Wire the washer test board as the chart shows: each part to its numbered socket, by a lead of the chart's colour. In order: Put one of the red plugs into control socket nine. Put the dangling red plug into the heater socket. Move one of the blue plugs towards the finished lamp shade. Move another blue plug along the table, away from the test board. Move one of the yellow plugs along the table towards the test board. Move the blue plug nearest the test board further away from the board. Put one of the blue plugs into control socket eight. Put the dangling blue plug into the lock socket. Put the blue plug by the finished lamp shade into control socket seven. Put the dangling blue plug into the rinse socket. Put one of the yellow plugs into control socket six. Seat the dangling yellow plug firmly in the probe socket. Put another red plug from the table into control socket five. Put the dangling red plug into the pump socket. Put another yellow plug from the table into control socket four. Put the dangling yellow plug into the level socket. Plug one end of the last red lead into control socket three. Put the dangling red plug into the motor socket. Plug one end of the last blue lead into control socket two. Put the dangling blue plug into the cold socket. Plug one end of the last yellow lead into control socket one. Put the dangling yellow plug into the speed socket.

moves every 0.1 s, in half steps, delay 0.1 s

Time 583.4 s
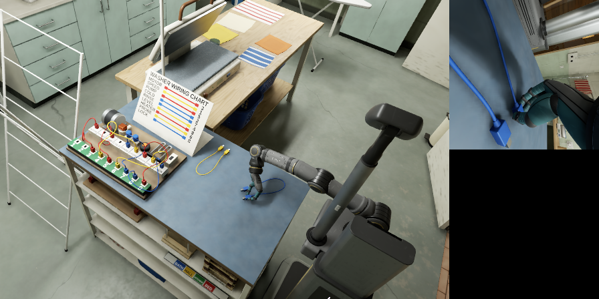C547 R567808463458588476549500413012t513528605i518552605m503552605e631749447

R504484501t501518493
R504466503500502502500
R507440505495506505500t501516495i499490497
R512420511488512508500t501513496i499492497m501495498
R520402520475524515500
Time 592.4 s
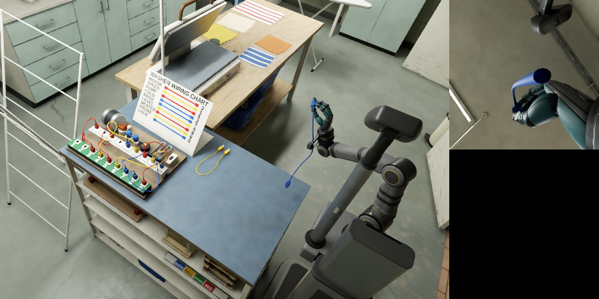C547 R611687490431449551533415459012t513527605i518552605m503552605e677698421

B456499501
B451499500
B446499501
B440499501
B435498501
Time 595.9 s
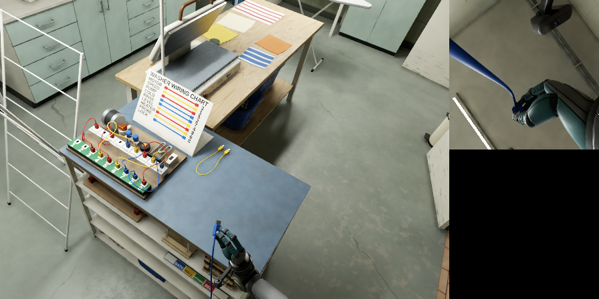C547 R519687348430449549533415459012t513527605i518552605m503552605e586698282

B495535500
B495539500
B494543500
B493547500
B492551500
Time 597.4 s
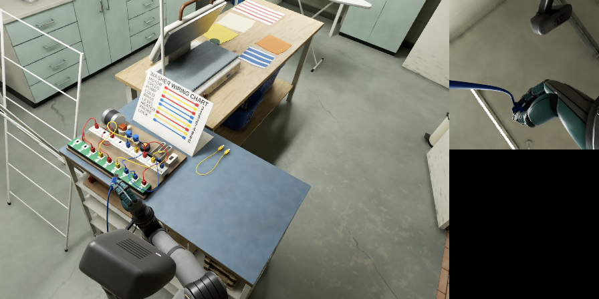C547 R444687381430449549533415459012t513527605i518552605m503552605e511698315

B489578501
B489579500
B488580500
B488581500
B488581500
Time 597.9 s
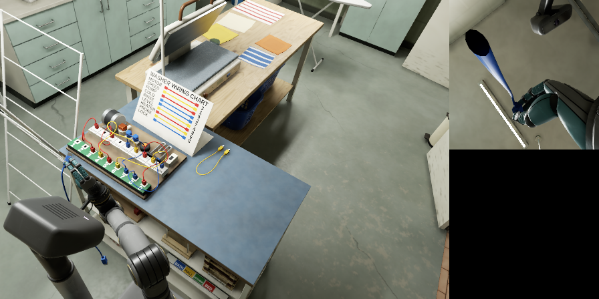C547 R407687397430449549534415460012t513527605i518552605m503552605e474698331

B489581500
B488581500
B488580500
B489579500
B489578500
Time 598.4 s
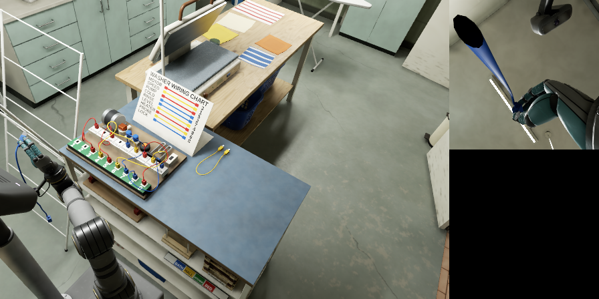C547 R369687413430449549533415460012t513527605i518552605m503552605e436698347

B489577500
B489575500
B490573500
B490570500
B490568500
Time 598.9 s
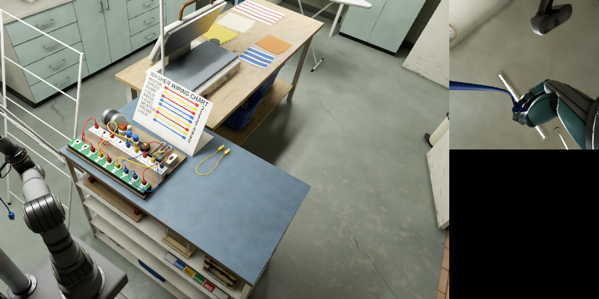C547 R333687429430449549533415459012t513527605i518552605m503552605e401698362

B490565500
B491563500
B492559501
B492556501
B492553500
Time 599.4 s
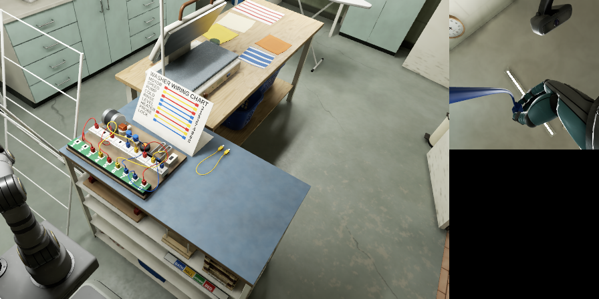C547 R303687442430449549534415460012t513527605i518552605m503552605e371698376

B493549500
B494545500
B494541500
B495537500
B495533500
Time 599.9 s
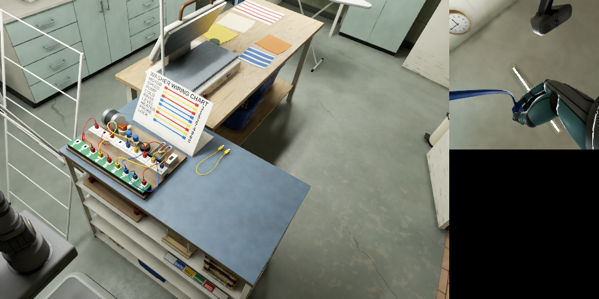C547 R281687451430449549534415460012t513527605i518552605m503552605e348698385

B496528500
B497524500
B498519500
B498515500
B498510500
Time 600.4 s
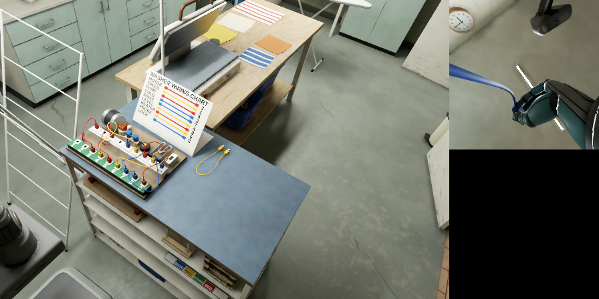C547 R268687457430449549534415460012t513527605i518552605m503552605e335698391

hold
hold
hold
hold
hold
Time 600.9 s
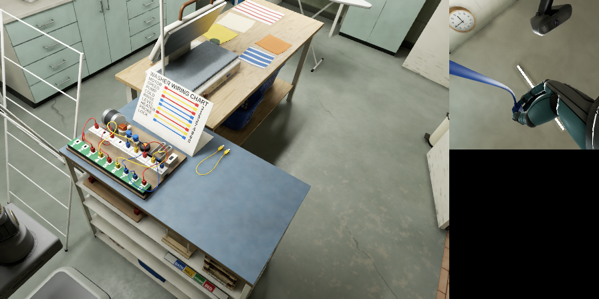C547 R266687458430449549534415459012t513527605i518552605m503552605e333698392

hold
hold
hold
hold
hold
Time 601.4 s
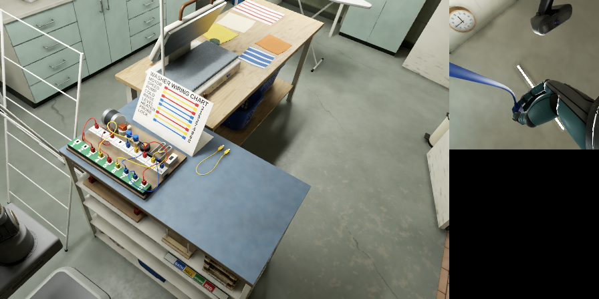C547 R265687458430449549534415460012t513527605i518552605m503552605e333698392

hold
hold
hold
hold
hold
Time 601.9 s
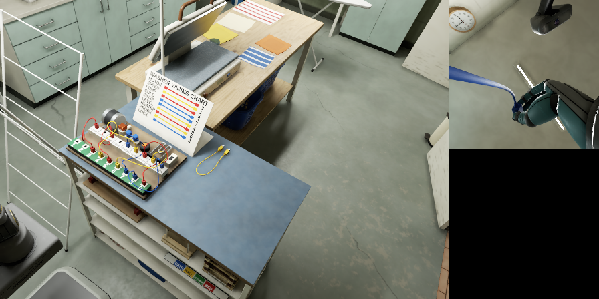C547 R265687458430449549534415460012t513527605i518552605m503552605e333698392

hold
hold
hold
hold
hold
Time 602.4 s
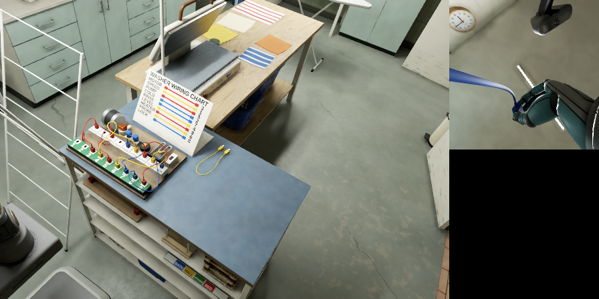C547 R265687458430449549534415460012t513527605i518552605m503552605e333698392

hold
hold
hold
hold
hold
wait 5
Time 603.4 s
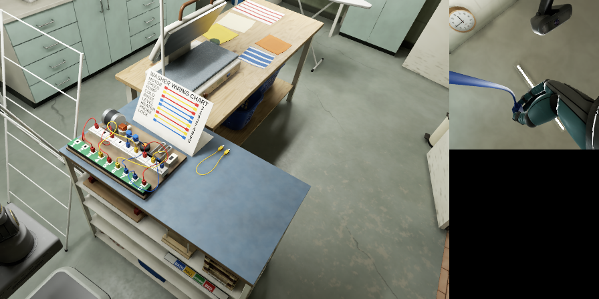C547 R265687458430449549534415460012t513527605i518552605m503552605e333698392

R521504508490506510500
R542510516480514520500
R564518525468524530500
R580524530460530537500
R592530532457534543500t503516495i499491497m501494498
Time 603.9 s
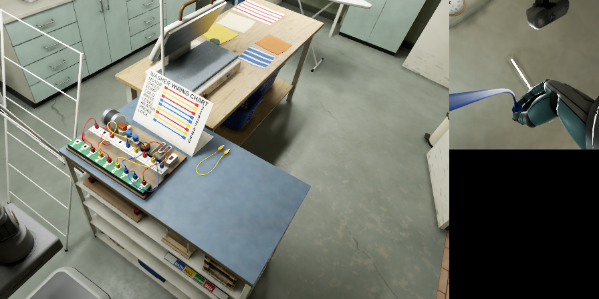C547 R272689461439448560540415466012t513527605i518552605m503552605e334698391

R600534532454538546500t503518493i499490496m501493497
R606536529454540548500t503519493i499489496
R607538525454542548500i500489496
R610542523456542548500t502519493
R610544522458544549500t501519493
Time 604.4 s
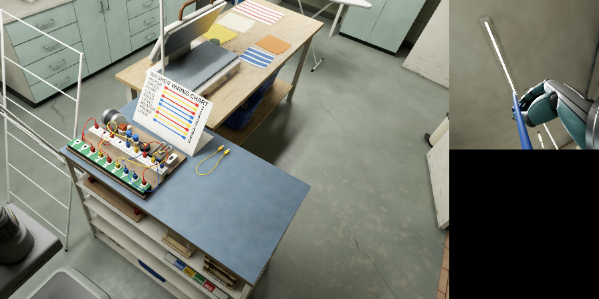C547 R293697467474457586559422479011t514528605i517552605m504551605e337697386

R611546518458544549500
R611546514459544551500
R610548509459544551500
R611548507461544553500
R609550505461544553500
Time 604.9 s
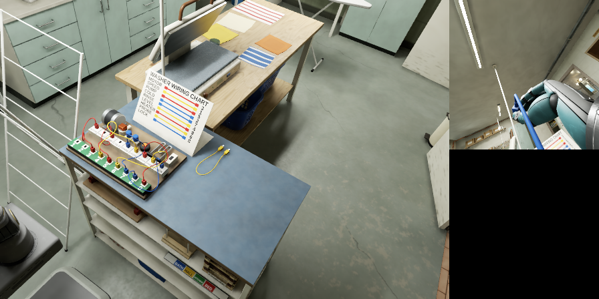C547 R316707471513481597576439478011t514528605i517552605m504552605e340697383

R609550503463544554500
R608550501463544554500
R606550498465544554500
R605552496466542557500
R605552494468542557500
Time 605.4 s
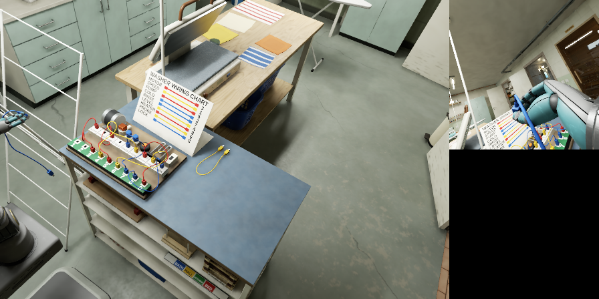C547 R338718471542515589586463466011t513528605i517552605m504552605e343697380

R602550491473540556500
R594546490475536552500
R577540491481530545500
R561532492485524536500
R542522494489516524500e509500504
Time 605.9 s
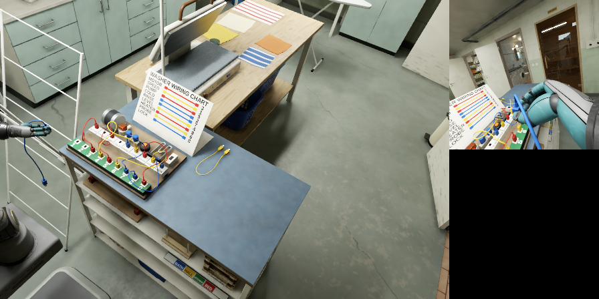C547 R357729469551547572584487448011t513528605i517552605m504552605e344697379

R527512497493510515500t500513495i500491497m500495498
R516506499
R510502500499502504500
Rt501514496
hold
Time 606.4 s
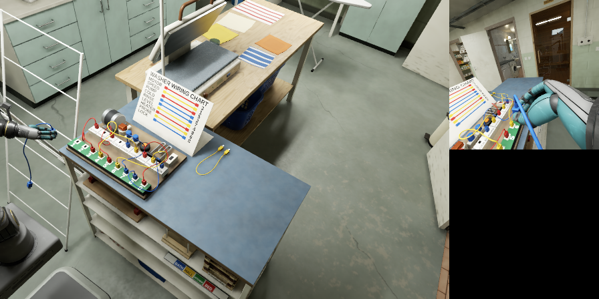C547 R361732468551554567582493443012t513527604i518552605m504552605e346697379

hold
hold
R502500500
hold
R502502500
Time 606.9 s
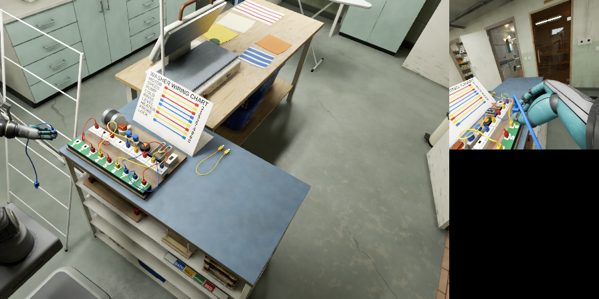C547 R361732468551554567582493443012t513527605i518552605m504552605e346697379

hold
hold
hold
hold
hold
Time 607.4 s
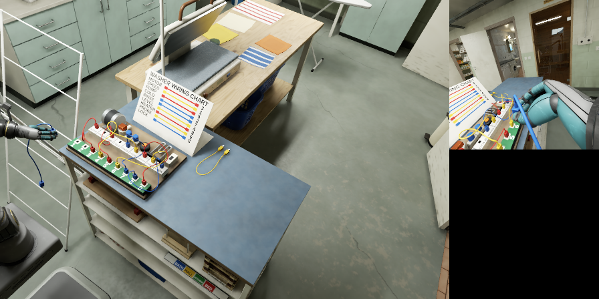C547 R361732468551554567582493443012t513527605i518552605m504552605e346697379

hold
hold
hold
hold
hold
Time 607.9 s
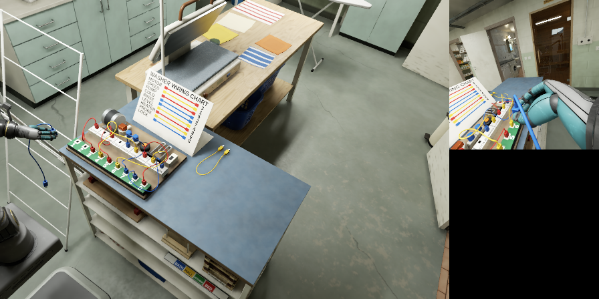C547 R361732468551554567582493443012t513527605i518552605m504552605e346697379

hold
hold
hold
hold
hold
